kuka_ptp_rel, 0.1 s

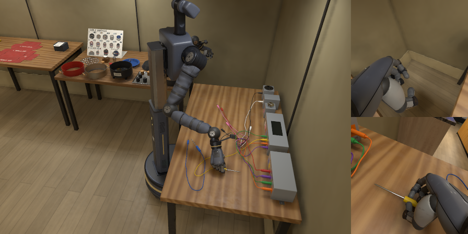R joints -37 9 57 101 2 -58 86, 79 -674 850, 29 -18 -94, -51 -86 0, 2, tips 17 34 106, 18 57 108, 6 44 64, -10 43 57, -22 42 51. L joints -11 35 17 128 35 -78 42, 441 350 1024, 14 -31 -94, -91 -42 0, 12, tips 17 -27 107, 17 -66 108, 6 -44 74, -10 -40 66, -21 -39 60. Torso joints 830. Base. Camera -518 -1590 2032, 25 76 -60, 95 -32 -1

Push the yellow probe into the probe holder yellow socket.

R: PTP_REL {A1 0.15, A2 0.10, A3 -0.06, A4 -0.39, A5 -0.07, A6 0.20, A7 0.00}
R: GRIP(0.0)
L: PTP_REL {A1 0.06, A2 -0.01, A3 -0.09, A4 0.06, A5 -0.08, A6 -0.08, A7 0.07}
